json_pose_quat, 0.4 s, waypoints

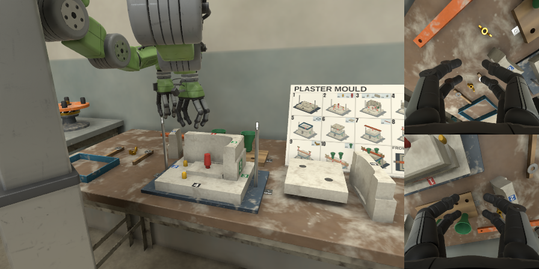R 386 186 148, 0 -1 -100, -27 96 -1, 43, tips 18 -30 147, 18 30 146, -18 29 147, -18 -29 147. L 396 386 151, 0 -1 -100, -18 -98 1, 36, tips 18 26 146, 18 -26 147, -18 -26 147, -18 27 147. Base. Camera -123 -538 371, 58 76 -29, 79 -61 -4
{"right": {"position": [0.386, 0.186, 0.148], "rotation": [0.001, -0.136, 0.991, -0.007], "gripper": 0.043, "thumb": [0.018, -0.030, 0.147], "index": [0.018, 0.030, 0.146], "middle": [-0.018, 0.029, 0.147], "ring": [-0.018, -0.029, 0.147]}, "left": {"position": [0.396, 0.386, 0.151], "rotation": [0.006, 0.996, -0.090, 0.002], "gripper": 0.036, "thumb": [0.018, 0.026, 0.146], "index": [0.018, -0.026, 0.147], "middle": [-0.018, -0.026, 0.147], "ring": [-0.018, 0.027, 0.147]}, "base": [0.000, 0.000, 0.000]}

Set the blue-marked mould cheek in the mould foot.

{"right": {"position": [0.361, 0.287, 0.130], "rotation": [0.001, -0.376, 0.927, 0.000]}, "left": {"position": [0.313, 0.518, 0.166], "rotation": [0.004, 0.996, 0.092, -0.001], "gripper": 0.037, "index": [0.018, -0.027, 0.146], "middle": [-0.018, -0.026, 0.146], "ring": [-0.018, 0.026, 0.146]}}
